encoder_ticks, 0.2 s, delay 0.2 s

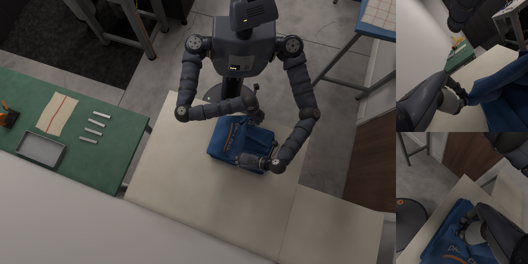R joints 81 11 -83 114 75 -82 29, 343 79 1004, -9 -30 -95, 27 91 -31, 1, tips 15 37 124, 22 53 126, 4 53 126, -13 48 122, -28 49 109. L joints 71 23 -64 65 116 -76 -68, 576 19 1015, -8 -29 -95, 19 94 -30, 0, tips 15 -35 124, 21 -50 125, 8 -49 126, -13 -47 121, -28 -49 110. Torso joints 727. Base. Camera 758 -100 2196, -26 -9 -96, -6 100 -8
2968,2170,1106,3347,2902,1116,2378,1,15,37,124,22,53,126,4,53,126,-13,48,122,-28,49,109,2853,2307,1323,2783,3370,1178,1280,0,15,-35,124,21,-50,125,8,-49,126,-13,-47,121,-28,-49,110,727,0,0,2048

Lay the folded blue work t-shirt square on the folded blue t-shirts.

2953,2073,1063,3218,2885,1119,2351,0,20,72,106,19,32,116,5,43,120,-13,47,122,-28,50,109,2813,2335,1336,2716,3416,1158,1182,0,20,-70,107,19,-29,116,5,-37,120,-13,-47,121,-28,-49,110,727,0,0,2048
